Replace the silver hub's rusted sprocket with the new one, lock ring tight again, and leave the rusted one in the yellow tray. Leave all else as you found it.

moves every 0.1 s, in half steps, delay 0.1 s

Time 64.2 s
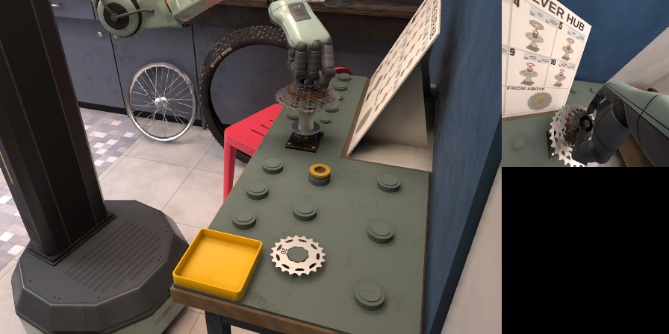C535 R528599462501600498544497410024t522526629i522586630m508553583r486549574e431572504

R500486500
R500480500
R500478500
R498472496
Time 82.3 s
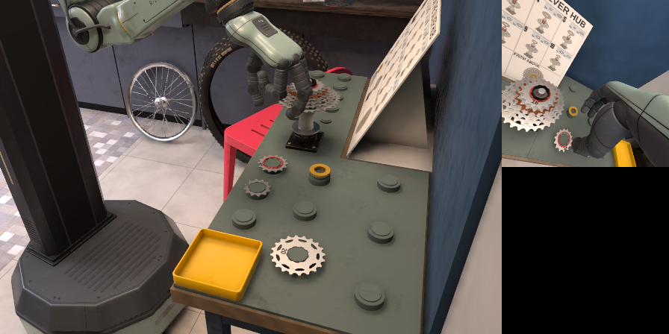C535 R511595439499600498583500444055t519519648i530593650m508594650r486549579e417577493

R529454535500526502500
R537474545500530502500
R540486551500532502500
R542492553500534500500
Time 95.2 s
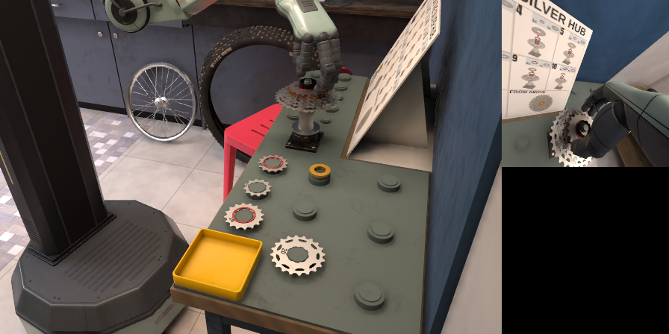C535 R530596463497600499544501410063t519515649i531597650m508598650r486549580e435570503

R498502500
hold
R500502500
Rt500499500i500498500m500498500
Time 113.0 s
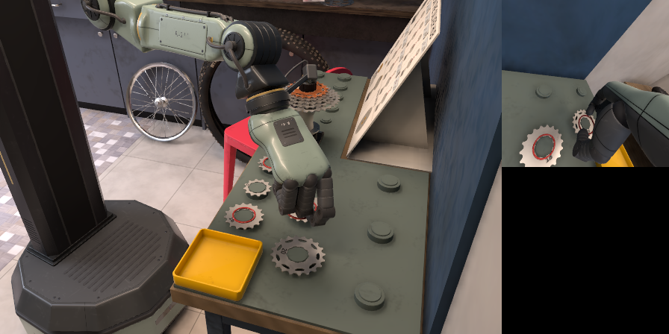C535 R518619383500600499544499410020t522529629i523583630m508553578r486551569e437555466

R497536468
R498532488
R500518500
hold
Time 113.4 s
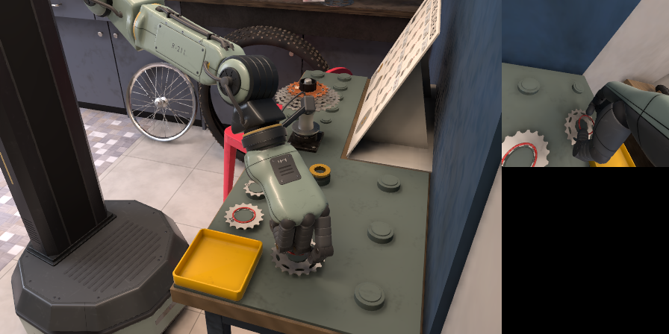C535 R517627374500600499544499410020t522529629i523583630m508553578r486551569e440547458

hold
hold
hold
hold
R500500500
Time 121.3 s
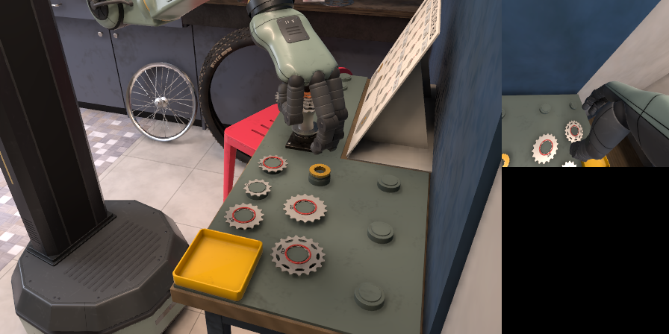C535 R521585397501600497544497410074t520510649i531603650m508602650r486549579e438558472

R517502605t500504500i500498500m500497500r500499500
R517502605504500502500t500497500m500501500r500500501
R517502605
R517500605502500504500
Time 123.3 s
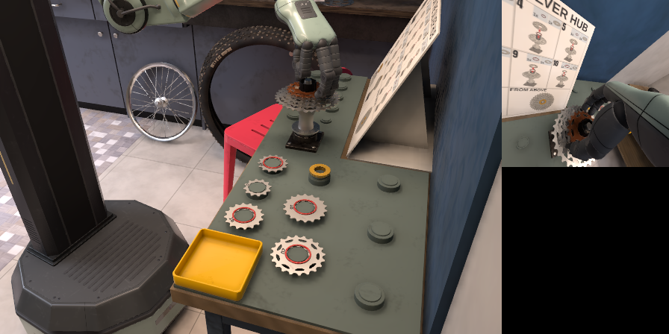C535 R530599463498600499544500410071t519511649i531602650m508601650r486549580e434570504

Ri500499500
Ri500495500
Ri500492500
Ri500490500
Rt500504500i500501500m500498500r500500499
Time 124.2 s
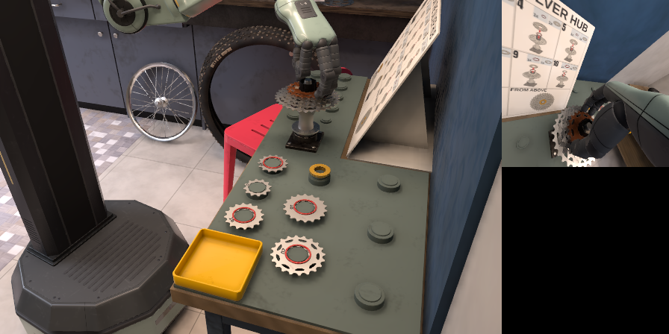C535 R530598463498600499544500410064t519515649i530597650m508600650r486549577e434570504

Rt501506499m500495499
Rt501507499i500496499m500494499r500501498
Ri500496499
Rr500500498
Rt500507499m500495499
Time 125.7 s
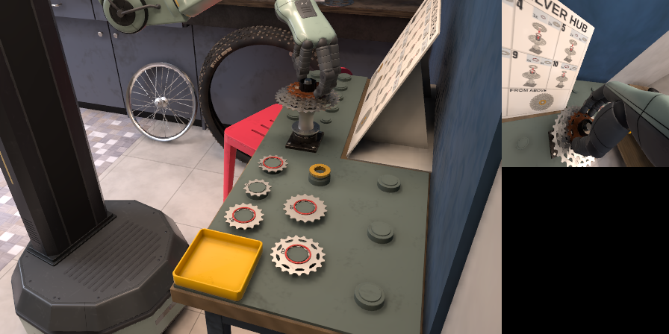C535 R530598463498600499544500410056t519519649i531591650m508597650r486552569e435570503

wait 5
R500496500
R500488500
R500480500
R500478500
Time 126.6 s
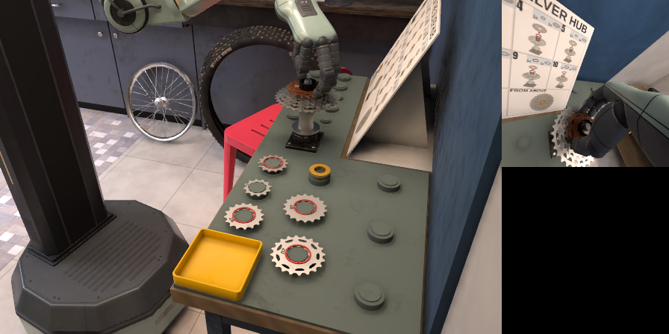C535 R530597463498600499544500410056t520519648i531591650m508597650r486552568e435570503

R500476500
R498472498
R498462494
R494456486
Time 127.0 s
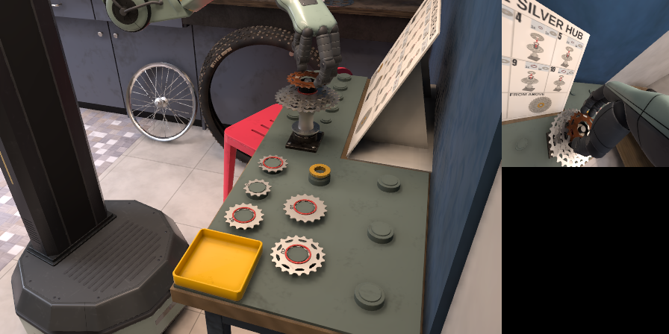C535 R530592463498600499544500410056t520519648i531591650m508597650r486552568e436569503

R485468466
R474486445
R464496427
R461500417
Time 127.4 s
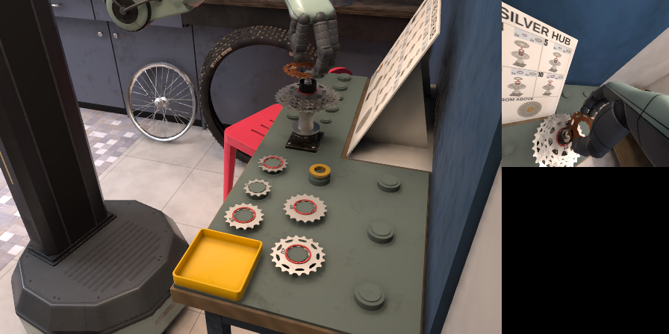C535 R527585455498600499544500410056t520519648i531591650m508597650r486552568e437568500

R459502415
R459500413
R459498413
R459498413
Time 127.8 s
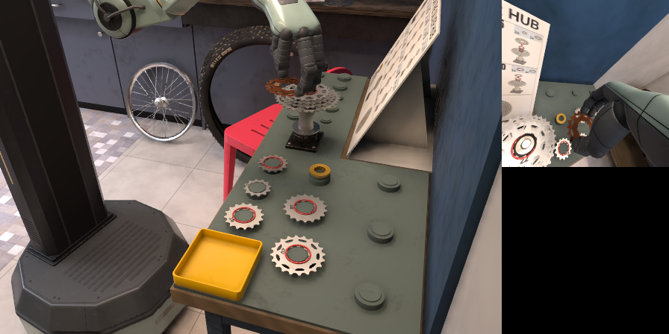C535 R518585436498600500544501410056t520519648i531591650m508597650r486552568e433569492

R461498413
R461500415
R459500415
R459500415
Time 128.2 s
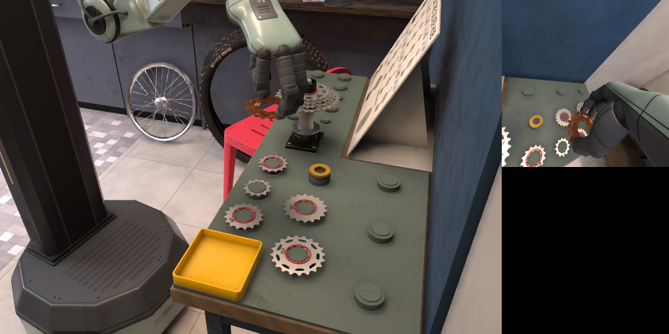C535 R509585417498600500544501410056t520519648i531591650m508597650r486552568e429568483

R459500415
R459498413
R459498413
R459502415
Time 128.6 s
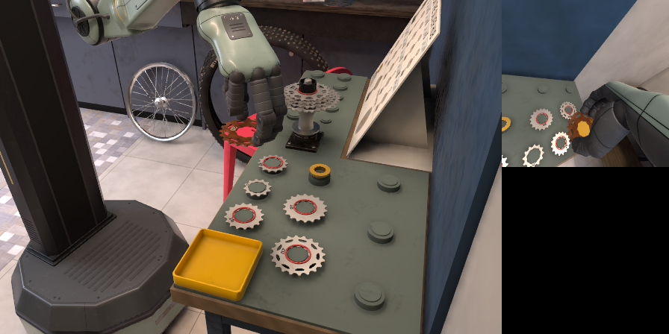C535 R500585397498600500544501410056t520519648i531591650m508597650r486552568e427566474

R461508417
R463520421
R470542435
R477566455
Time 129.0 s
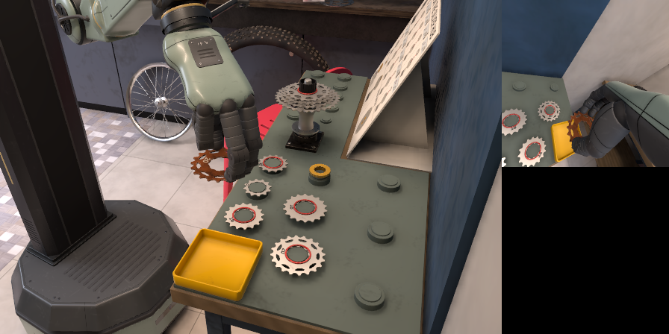C535 R491587378497600500544501410056t520519648i531591650m508597650r486552568e424562464

R489584476
R496592494
R500592502
R502586504
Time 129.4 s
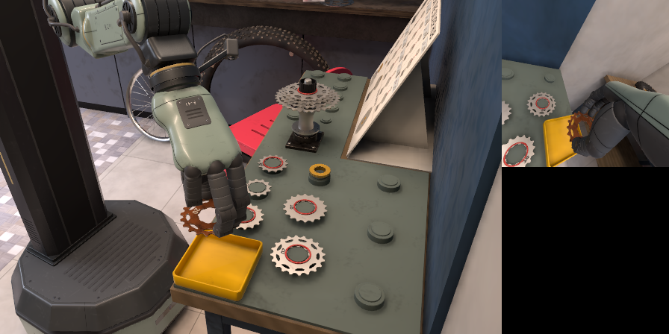C535 R488605371497600500544501410056t520519648i531591650m508597650r486552568e421563464

R502566504
R502546504498500498500
R502524502
hold
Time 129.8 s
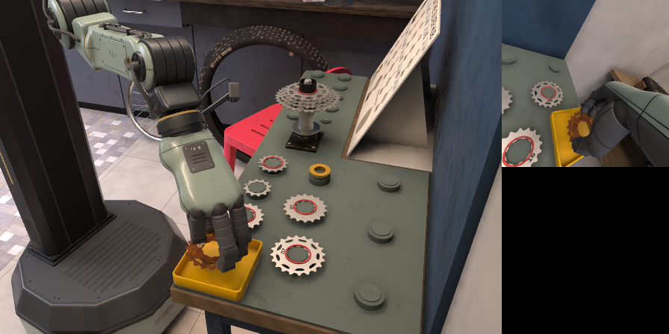C535 R488620371498600500544501410056t520519648i531591650m508597650r486552568e420565465

hold
R500500502
hold
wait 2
R498510502500500498500
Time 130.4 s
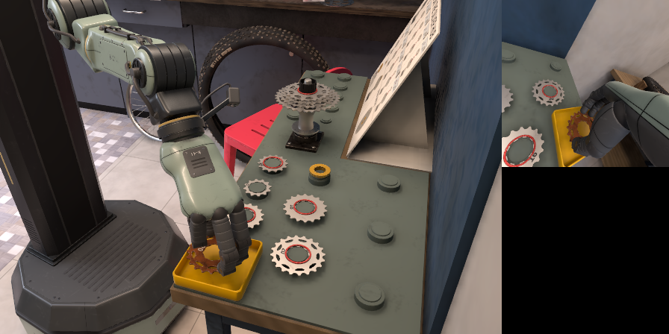C535 R488621372498600499544500410056t520519648i531591650m508597650r486552568e419565466

R496524504502500494500
R496528502
R498526500
R500514500
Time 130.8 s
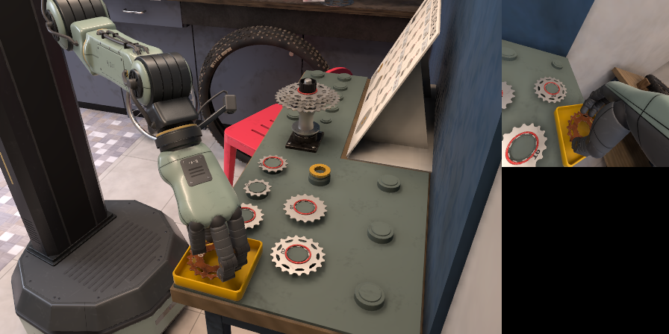C535 R487625372501600500544500410056t520519648i531591650m508597650r486552568e418566466

R500504502
hold
hold
hold
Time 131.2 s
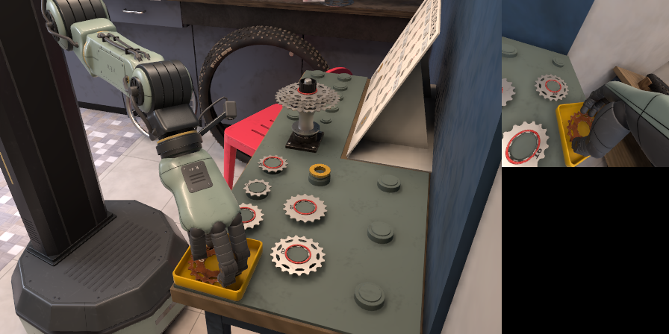C535 R487627372501600500544500410056t520519648i531591650m508597650r486552568e418566466

R500502498
R500504498
R500504500
hold
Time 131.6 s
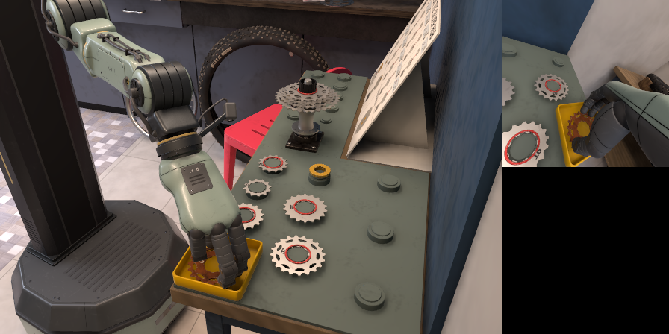C535 R487628372501600500544500410056t520519648i531591650m508597650r486552568e418566466

R500502500
R500502500
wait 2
Rt501512499m500492499
Rt500505500i499502500m500496499r500498504
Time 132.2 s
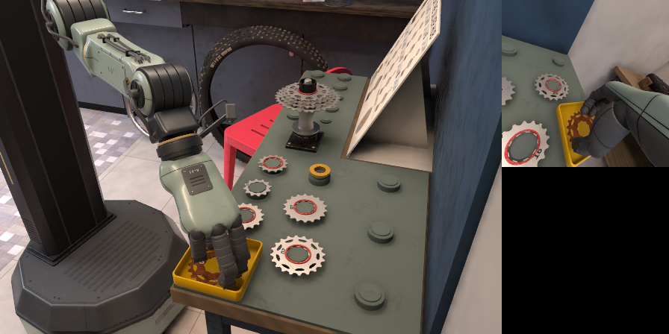C535 R487628372501600500544500410056t520519648i531591650m508597650r486552568e418566466

Rt500497500i500507500m501501500r500499506
Rt500494500i500509500m501503500r500497509
Rt500493500i500508500r500498508
Ri500503500
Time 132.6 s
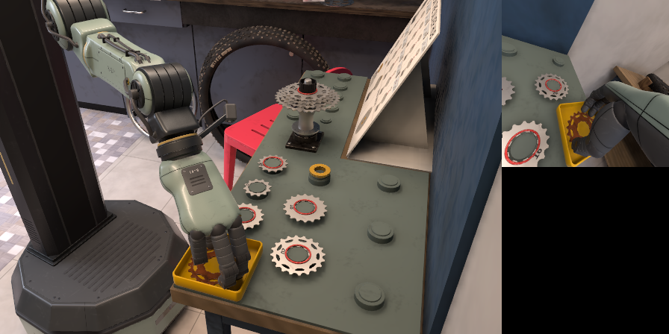C535 R487628372501600500544500410061t520517649i531596650m508597650r486550575e418566466

Rt500498500
hold
R500496500m499502500
R500488500
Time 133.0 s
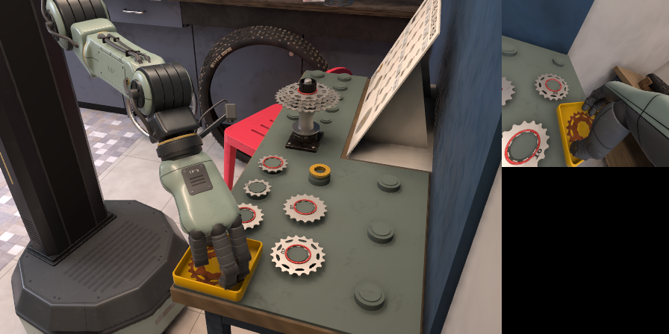C535 R487628372501600500544500410068t519512649i531600650m509599650r486548580e418566466

R500480500m500501500
R500478500m500499500
R500484500
Rm500499500
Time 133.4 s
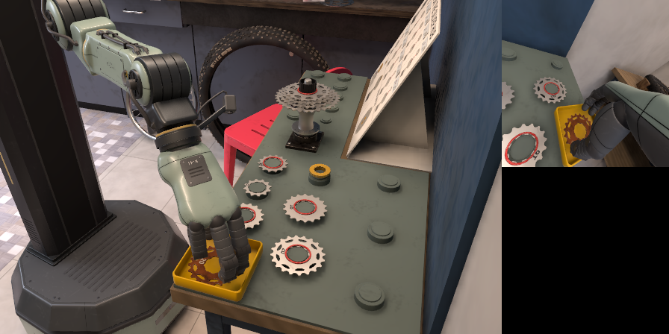C535 R487624372501600500544500410068t519512649i531600650m508600650r486548580e418566466

R500498500
hold
hold
R500486500t500499500i500502500m500502500
R502472500
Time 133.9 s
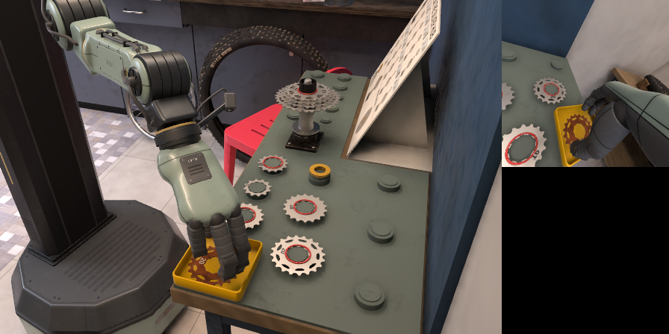C535 R487623372501600500544500410068t519512649i531600650m508600650r486548580e418566466

R516474501
R534482503
R556490506500500502500
R576494506500500504500
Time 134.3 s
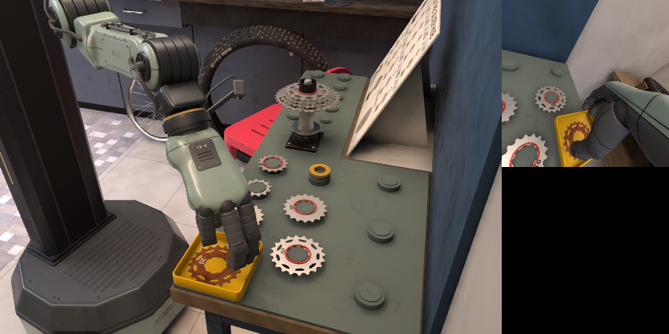C535 R492618372501600500544500410071t519512649i531601650m508602650r486548580e420565465

R590494507
R594494509498500502500
R580498509498500502500
R562504506498500502500
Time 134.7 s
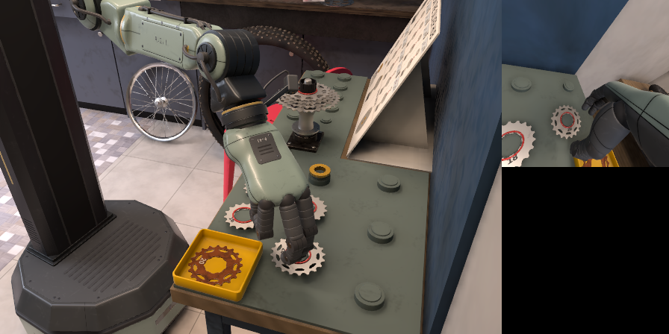C535 R512617374498600500544501410071t519512649i531601650m508602650r486548580e434555461

R538516503
R518524501
R506518500
hold
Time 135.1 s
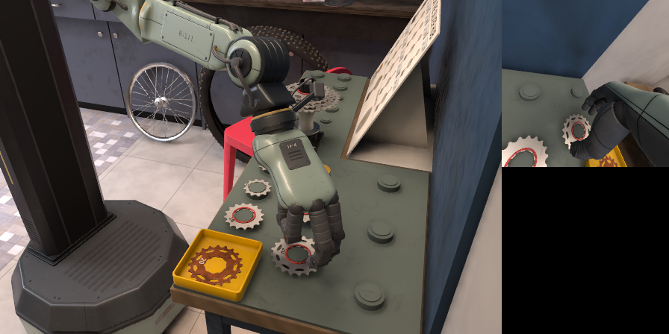C535 R519621375497600500544501410071t519512649i531601650m508602650r486548580e442546458

hold
hold
hold
hold
R500512500
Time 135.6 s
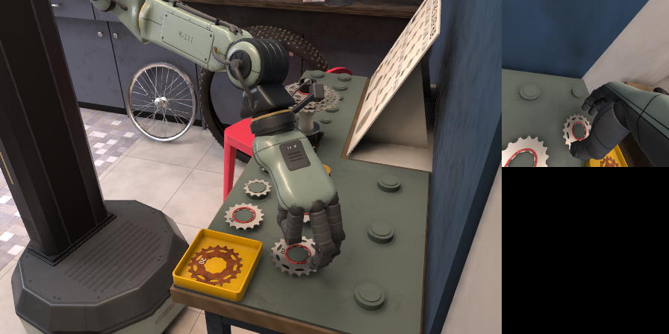C535 R519621375497600499544500410071t519512649i531601650m508602650r486548580e442546458

R500522500
R500524500
R500520502
R498512502
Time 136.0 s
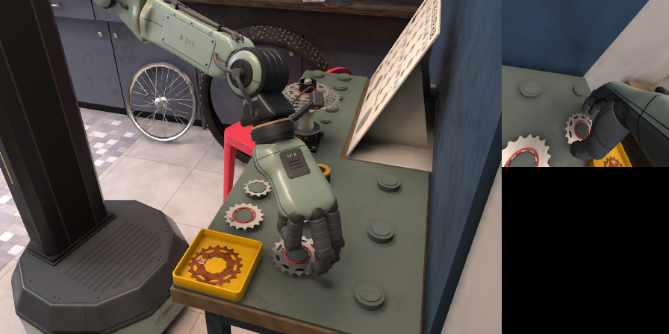C535 R519626375497600499544501410071t519512649i531601650m508602650r486548580e443543457

hold
hold
hold
Rt500502500i500498500m500498500
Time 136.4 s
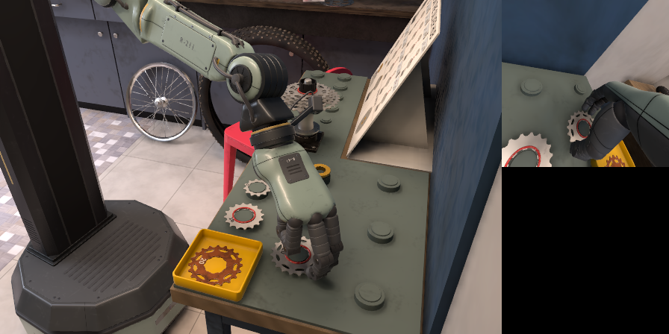C535 R519626375498600499544500410071t519511649i531601650m508602650r486548580e443543457

Rt500506500i500494500m500495500
Rt500509500i500491500m500491500
Rt500510500i500495500m500500499
R500502500t500504500i500495500m500502500
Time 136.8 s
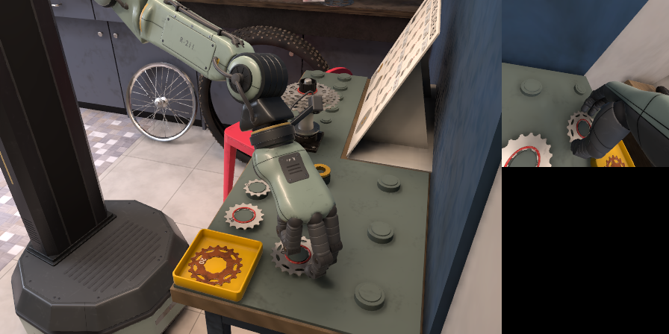C535 R519626375498600499544500410059t519517649i531595650m508597650r486548580e443543457

Rt500499500i500499500m500499500
Rt500504500i500497500m500494500r500500499
Rt501511499i499495500m500491499r500500496
Rt501515498i499493499m500491498
Rr500500496
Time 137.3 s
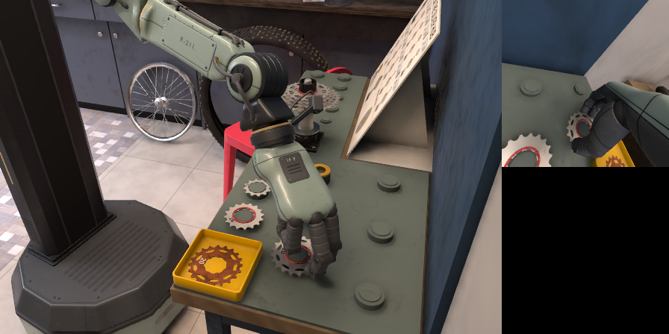C535 R519626375498600499544500410057t519518649i531591650m508596650r486548578e443543457

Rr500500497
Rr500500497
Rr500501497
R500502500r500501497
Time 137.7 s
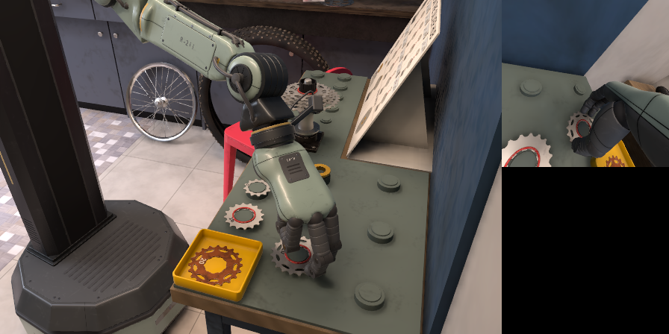C535 R519626375498600499544500410056t519518649i530591650m508597650r486548574e443543457

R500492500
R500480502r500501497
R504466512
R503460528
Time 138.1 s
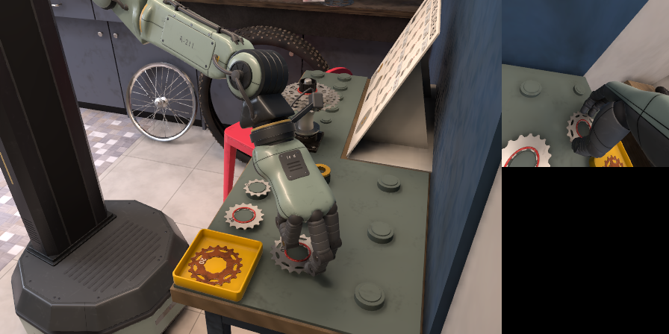C535 R519623375497600499544500410056t519518649i531591650m508597650r486550570e442547459

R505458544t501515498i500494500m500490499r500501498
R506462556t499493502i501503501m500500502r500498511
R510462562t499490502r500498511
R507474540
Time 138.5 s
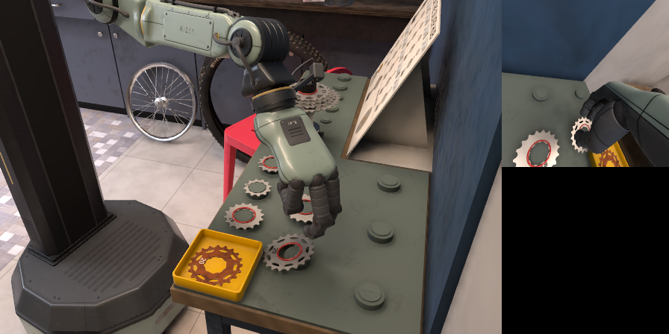C535 R520615384498600499544500410035t520532647i530585649m508587649r486550570e439554466

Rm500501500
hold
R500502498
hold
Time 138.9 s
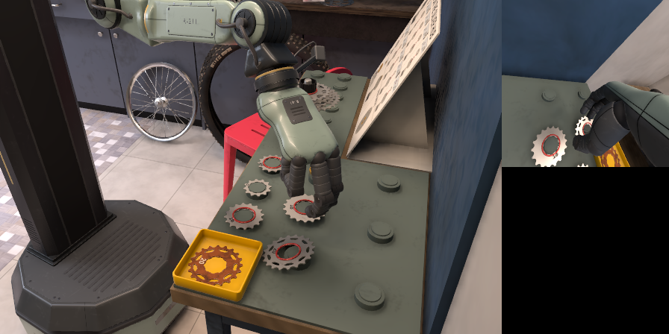C535 R521612389498600499544500410047t519523649i531589650m508590650r486548579e438557469

hold
R500486500t500498500i500502500m500502500
R500474500t500495500i500505500m500505500
R496478496500504498500t500492500i500509500m500508500
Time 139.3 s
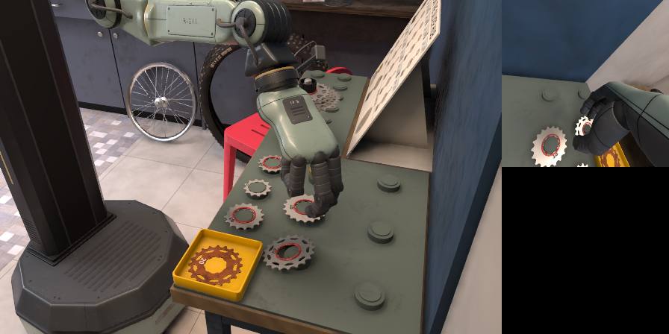C535 R521611389498600499544500410048t519522649i531590650m508590650r486548579e438556469

R494488492500510496500t500490500i500510500m500510500
R490502486500518492500m500507500
R487512482498524488500
R483518479498528486500
